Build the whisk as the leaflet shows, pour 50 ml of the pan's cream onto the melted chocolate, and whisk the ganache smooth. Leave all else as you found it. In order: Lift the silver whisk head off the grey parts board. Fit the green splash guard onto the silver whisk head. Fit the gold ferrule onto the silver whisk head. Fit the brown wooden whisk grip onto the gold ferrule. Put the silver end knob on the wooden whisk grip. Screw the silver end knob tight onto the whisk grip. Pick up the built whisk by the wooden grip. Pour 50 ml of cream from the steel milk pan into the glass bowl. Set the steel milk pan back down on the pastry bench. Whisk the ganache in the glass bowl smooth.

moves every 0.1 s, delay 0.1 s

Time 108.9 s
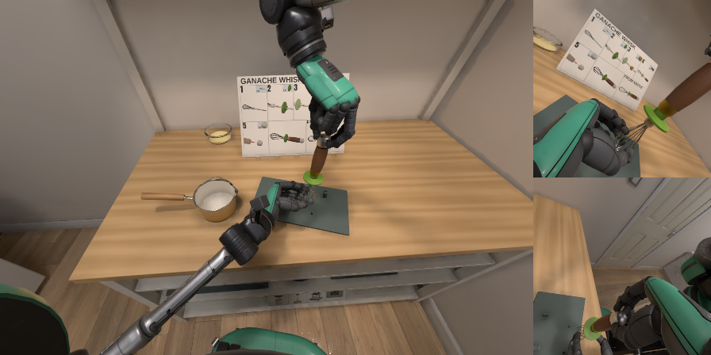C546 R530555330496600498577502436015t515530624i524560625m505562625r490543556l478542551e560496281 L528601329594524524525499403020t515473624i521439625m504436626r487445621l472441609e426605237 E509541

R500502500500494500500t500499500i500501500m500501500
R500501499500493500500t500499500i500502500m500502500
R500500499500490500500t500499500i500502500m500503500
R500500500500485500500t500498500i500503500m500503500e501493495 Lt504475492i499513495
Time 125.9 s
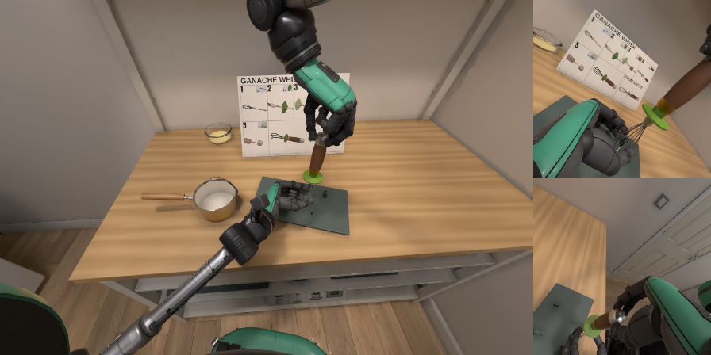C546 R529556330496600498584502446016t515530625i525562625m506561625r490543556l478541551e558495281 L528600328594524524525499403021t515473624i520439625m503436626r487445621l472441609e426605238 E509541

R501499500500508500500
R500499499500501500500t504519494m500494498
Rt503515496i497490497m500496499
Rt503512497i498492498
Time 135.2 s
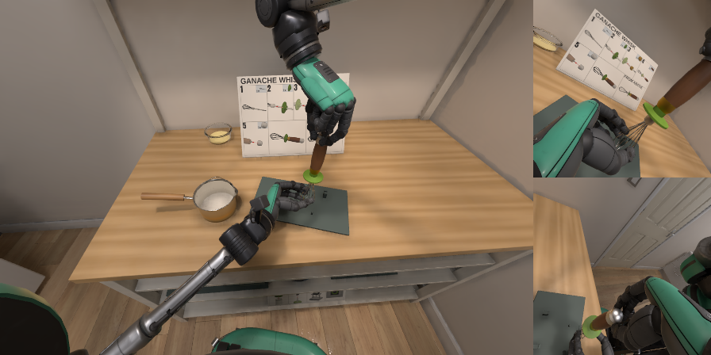C546 R529556331497600497576501435012t515530624i524562625m506553624r490543556l478542551e558496282 L528601328594524524525498403020t516473624i521438625m505437625r487443621l472441609e426605237 E509541

Rt502509498i499493498m500499499
R500500500500498501500t501503499i500498499m500500499
R500500499501496501500t501500500i500501500m500501500
R500500499501495500500t500499500i500501500m500502500
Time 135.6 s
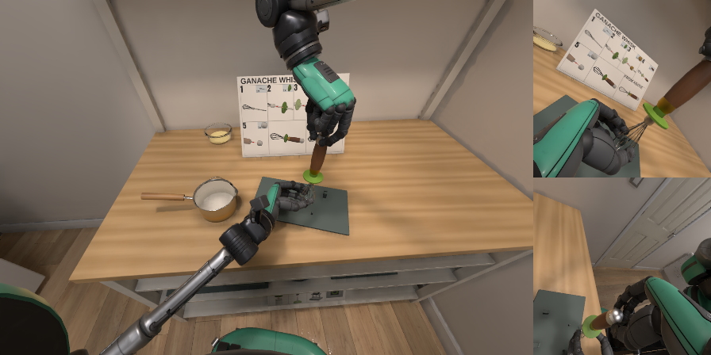C546 R529556330496600498578502438014t515529624i524563625m506553624r490543556l478542551e558496281 L528601329594524524525498403020t516473624i521439625m505437625r487443621l472441609e426605237 E509541

R500500500500493500500t500498500i500502500m500502500
R500500500500489500500t500498500i500502500m500503500 Lt500474491
R500500500501483500500t500494500i500506500m500509501r500499502l500499501
R500500500501475501500t500491500i500511500m500517501r500499504l500499504
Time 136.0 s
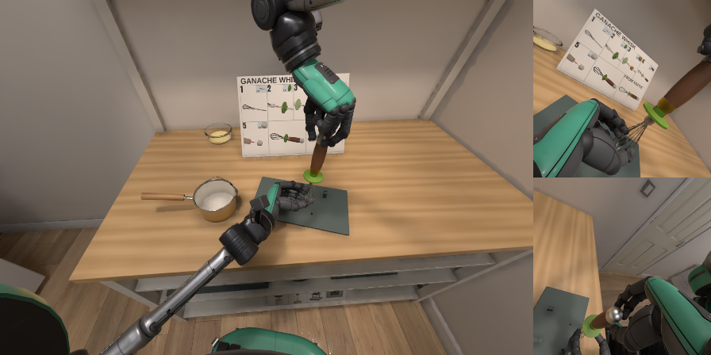C546 R529557331496600498588502452021t515526624i524567626m506557625r490542556l478541551e559494280 L528601329594524524525498403020t516473624i521438625m505437625r487443621l472441609e426605237 E509541

R500499499501467501500t500493500i500508500m501515501l500499503e511486489
R501499499501458501500t500498500r500499506l501499505
R500499499501452501500i500499500m500504500l500500503
R500499500502450502500r500499505l500500503e530486482
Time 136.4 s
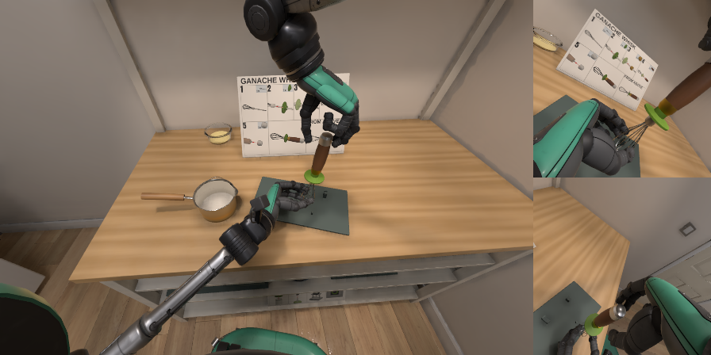C546 R529557331496600497599504511038t515520624i524575626m507573625r490541563l478540556e567489275 L528601329594524524525498403020t515473624i521438625m505437625r487443621l472441609e426605238 E509541

R501499500502450502500r500500502
R501500499502450501500r500500502l500500501
R500500499501450502500l500500501e544503482
R500500500501449502500
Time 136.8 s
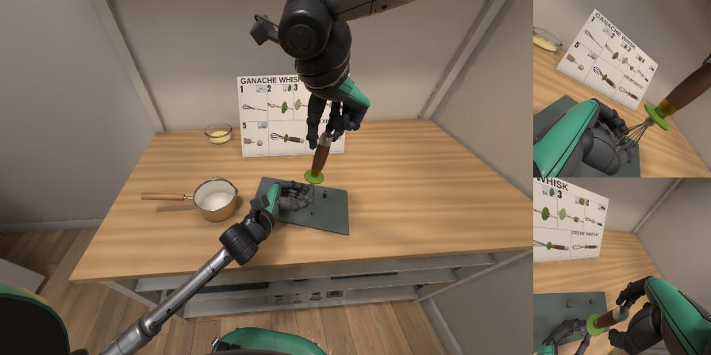C546 R529556330496600497564504577038t515521624i524574626m506574625r490540566l478540558e584487268 L528601329594524524525499403020t515473624i521438625m505437625r487443621l472441609e426605238 E509541

R500500500502449502500e547516482
R500500500502450502500l501499501
R500500500501450502500
R501501500501451502500e535530488
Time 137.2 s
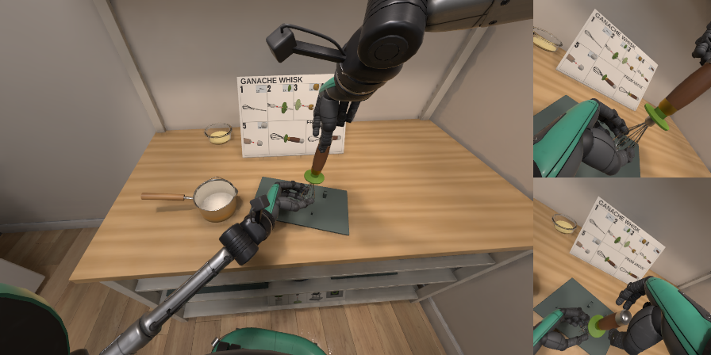C546 R528556330497600497493502600038t515521624i524574626m506574625r490540566l479539559e603496261 L528601329594524524525499403020t515473624i521438625m505437625r487443621l472441609e426605238 E509541

R501500500501452502500
R500500500501452502500
R500500501501453503500e515545510
R500500501500452503500
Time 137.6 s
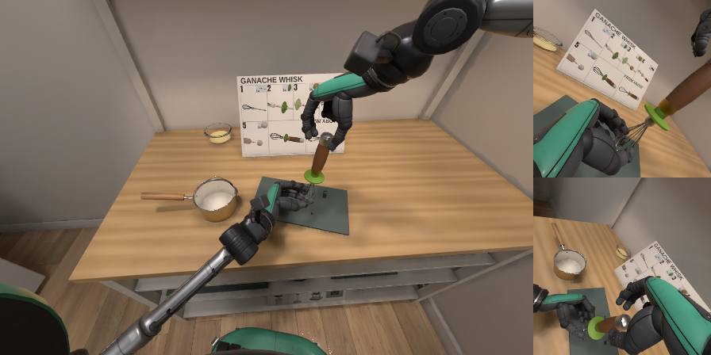C546 R528556330497600499429499570038t515521624i524574626m506574625r490540566l479539559e612511261 L528600329594524524525499403020t515473624i521438625m505437625r487443621l472441609e426605238 E509541

R501501501500451502500
R500501500500449502500
R499501500500448502500 Lm499516491r501501500
R499500500500449502500
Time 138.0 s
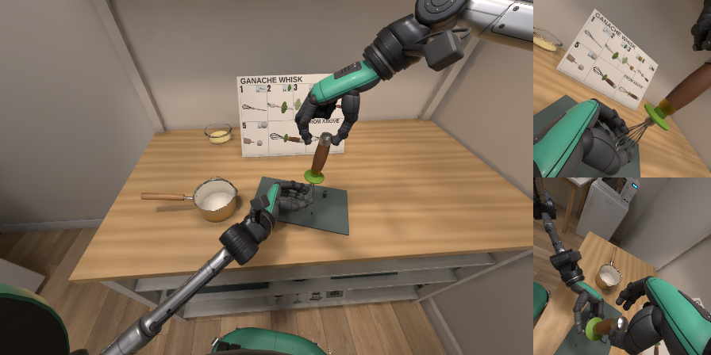C546 R529556331497600499400497502038t515521624i524574626m506574625r490540566l479539559e607522271 L528601329594524524525499403020t515473624i521438625m504437625r487443621l472441609e426605238 E509541

R499500500500449502500e464506531
R499500499500448502500 Lt500474491m502515492
R499499499500449501500e455498527
R499500499500454500500
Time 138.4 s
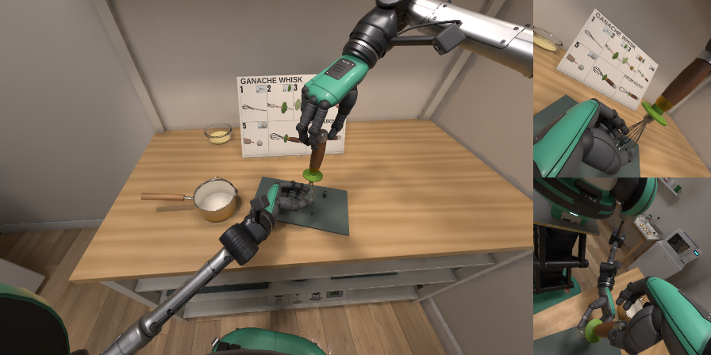C546 R529557331495600499426496432038t515520624i524574626m506574625r490540566l479539559e591524283 L528601329594524524526498403020t517473624i520438625m504437625r488444621l472441609e426605237 E509541

R499499499500461500500e463495516 Lt498475491
R499500499499475500500t499500500
R500499499
R501499499499498499500
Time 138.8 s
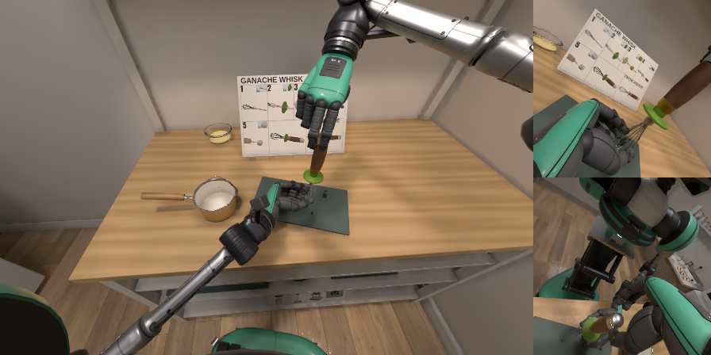C546 R529556330495600498457496410038t515520624i524574626m506574625r490540566l479539559e581523288 L528600328594524524525498403020t515473624i521438625m504437626r488443621l472441609e426605237 E509541

hold
R500500500t500501500i500498500m500498500
R501500502t500505500i500494500m500495500
R503500503
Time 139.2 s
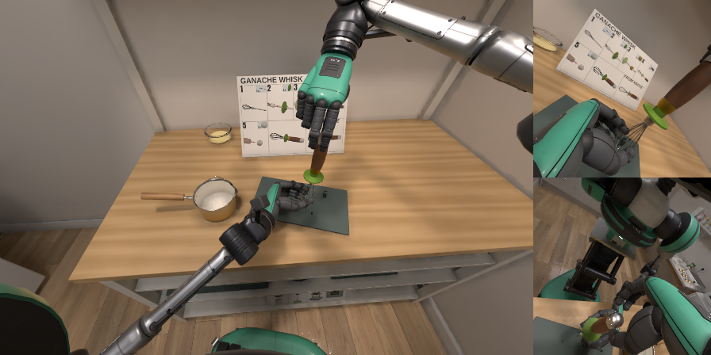C546 R529556331496600497457496410034t515522624i524571626m506571625r490540566l479539559e580523288 L528600328594524524525499403020t515473624i521438625m504437626r488443621l472441609e426605238 E509541

R503500502t500504500i500494500m500495500
Rt500504500i500494500m500495500
Rt500504500i500494500m500495500
Rt500504500i500494500m500495500
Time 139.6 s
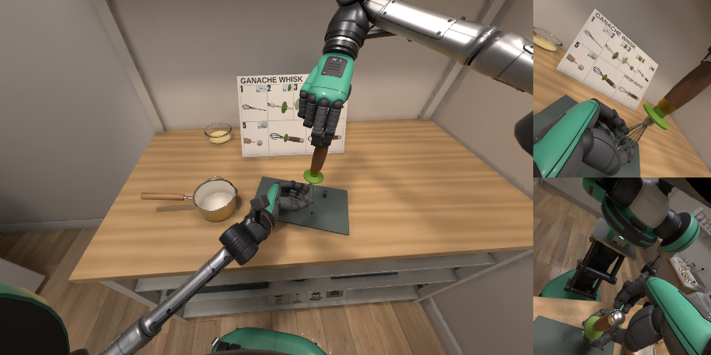C546 R530556331496600497457496410022t515527624i524564626m506565625r490540566l479539559e580523288 L528600328594524524525499403020t515473624i521438625m504437626r488443621l472441609e426605238 E509541

Rt500499500m500495500
Rt500499500i499499499m500495500
Rm500495500
Rm500495500
